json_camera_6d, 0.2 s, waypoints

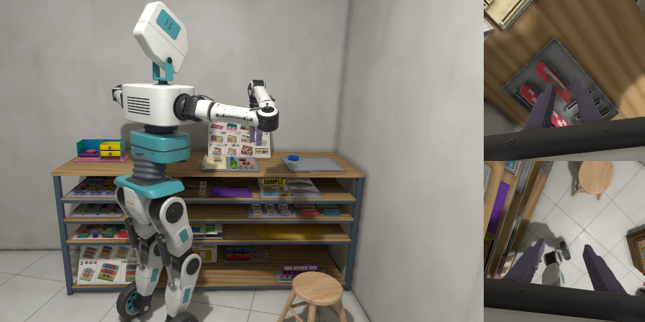R 65 -94 1630, -3 97 26, 36 25 -90, 70. L -432 -175 2131, -3 97 26, -50 21 -84, 34. Base. Camera 565, 2 -97 -26
{"right": {"position": [0.065, -0.094, 1.630], "rotation": [0.931, -0.071, 0.358, 0.364, 0.249, -0.897], "gripper": 0.070}, "left": {"position": [-0.432, -0.175, 2.131], "rotation": [0.867, 0.153, -0.474, -0.497, 0.208, -0.843], "gripper": 0.034}, "base": [0.000, 0.000, 0.000]}

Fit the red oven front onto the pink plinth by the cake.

{"right": {"position": [0.065, -0.094, 1.630], "rotation": [0.931, -0.071, 0.358, 0.364, 0.249, -0.897], "gripper": 0.070}, "left": {"position": [-0.431, -0.170, 2.143], "rotation": [0.934, 0.115, -0.337, -0.355, 0.236, -0.904], "gripper": 0.034}, "base": [0.000, 0.000, 0.000]}
